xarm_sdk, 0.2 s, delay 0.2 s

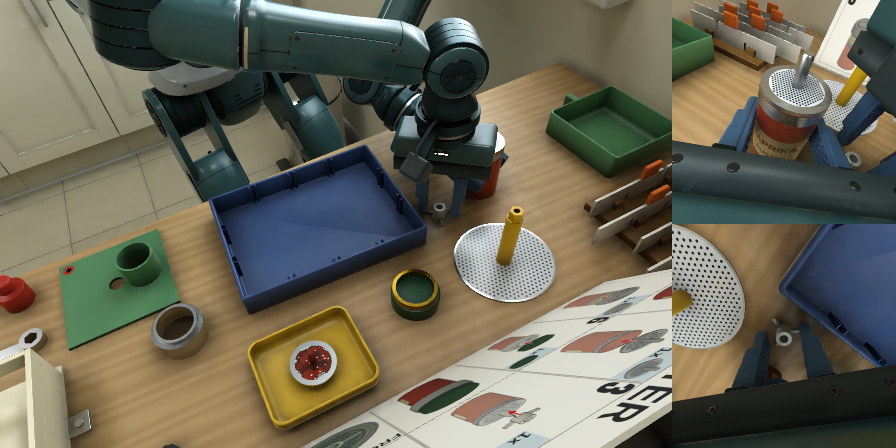R 556 -30 25, 1 0 -100, -84 -55 -1, 32. L 565 51 38, 94 14 -30, 14 -99 -1, 50. Camera 833 -381 496, -55 37 -75, 64 76 -10
right.set_servo_cartesian([556.2, -29.8, 25.4, -179.7, 0.0, -56.9])
right.set_gripper_position(245)
left.set_servo_cartesian([564.7, 51.1, 37.6, -178.7, -72.3, 7.0])
left.set_gripper_position(390)

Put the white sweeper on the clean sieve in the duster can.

right.set_servo_cartesian([555.5, -29.8, 21.6, -179.6, 0.0, -56.9])
right.set_gripper_position(51)
left.set_servo_cartesian([564.5, 51.2, 37.6, -178.9, -72.4, 7.2])
left.set_gripper_position(294)
